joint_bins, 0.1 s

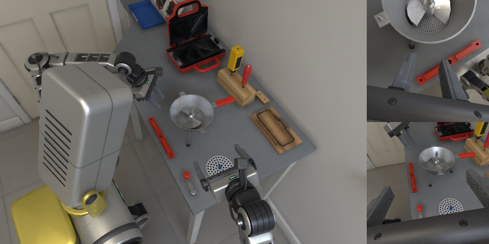R joints 52 42 -17 127 -82 78 -14, 373 -77 1150, 24 87 -43, 97 -19 16, 110. L joints 56 88 -49 127 -86 66 -12, 394 291 982, 38 -32 -87, -75 -66 -9, 35. Torso joints 383. Base. Camera 108 -298 1815, 31 46 -83, 84 -54 2

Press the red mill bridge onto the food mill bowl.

128 128 128 128 128 128 128 255 123 136 122 126 140 121 102 82 128 128 128 128
